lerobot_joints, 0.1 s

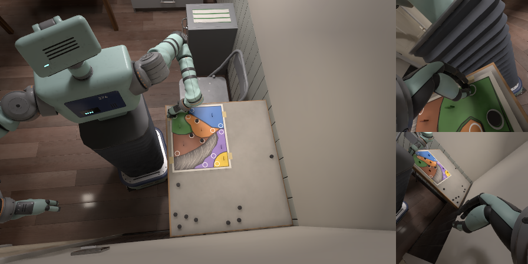R joints 65 77 -34 113 141 -90 6, 401 -198 359, 0 1 -100, 27 96 1, 15, tips 13 25 105, 18 53 105, 3 54 105. L joints -56 36 14 139 108 -97 -56, 42 291 31, -10 -3 -100, -9 100 -2, 12, tips 13 -27 104, 20 -51 105, 5 -53 105. Torso joints 329. Base. Camera 572 207 1137, -33 15 -93, 30 95 4
{"right_j1.pos": 65.3, "right_j2.pos": 76.7, "right_j3.pos": -34.4, "right_j4.pos": 113.2, "right_j5.pos": 141.3, "right_j6.pos": -90.3, "right_j7.pos": 6.2, "right_grip.pos": 19, "right_thumb_x.pos": 12.5, "right_thumb_y.pos": 25.3, "right_thumb_z.pos": 104.7, "right_index_x.pos": 18.0, "right_index_y.pos": 53.1, "right_index_z.pos": 105.3, "right_middle_x.pos": 3.1, "right_middle_y.pos": 53.6, "right_middle_z.pos": 104.8, "left_j1.pos": -56.0, "left_j2.pos": 36.4, "left_j3.pos": 14.0, "left_j4.pos": 138.7, "left_j5.pos": 108.1, "left_j6.pos": -97.4, "left_j7.pos": -56.3, "left_grip.pos": 15, "left_thumb_x.pos": 12.6, "left_thumb_y.pos": -27.1, "left_thumb_z.pos": 103.9, "left_index_x.pos": 19.7, "left_index_y.pos": -51.0, "left_index_z.pos": 104.5, "left_middle_x.pos": 5.3, "left_middle_y.pos": -53.0, "left_middle_z.pos": 105.1, "t1.pos": 328.9, "forward.pos": 0.0, "left.pos": 0.0, "turn_left.pos": 0.0}

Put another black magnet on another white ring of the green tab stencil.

{"right_j1.pos": 65.3, "right_j2.pos": 76.7, "right_j3.pos": -34.4, "right_j4.pos": 113.2, "right_j5.pos": 141.3, "right_j6.pos": -90.3, "right_j7.pos": 6.2, "right_grip.pos": 19, "right_thumb_x.pos": 12.7, "right_thumb_y.pos": 26.0, "right_thumb_z.pos": 104.2, "right_index_x.pos": 18.0, "right_index_y.pos": 53.0, "right_index_z.pos": 105.4, "right_middle_x.pos": 3.1, "right_middle_y.pos": 53.7, "right_middle_z.pos": 104.8, "left_j1.pos": -55.8, "left_j2.pos": 36.2, "left_j3.pos": 13.9, "left_j4.pos": 138.3, "left_j5.pos": 107.9, "left_j6.pos": -97.4, "left_j7.pos": -56.7, "left_grip.pos": 0, "left_thumb_x.pos": 13.1, "left_thumb_y.pos": -35.6, "left_thumb_z.pos": 101.4, "left_index_x.pos": 19.3, "left_index_y.pos": -49.4, "left_index_z.pos": 104.1, "left_middle_x.pos": 5.4, "left_middle_y.pos": -48.0, "left_middle_z.pos": 103.1, "t1.pos": 328.9, "forward.pos": 0.0, "left.pos": 0.0, "turn_left.pos": 0.0}
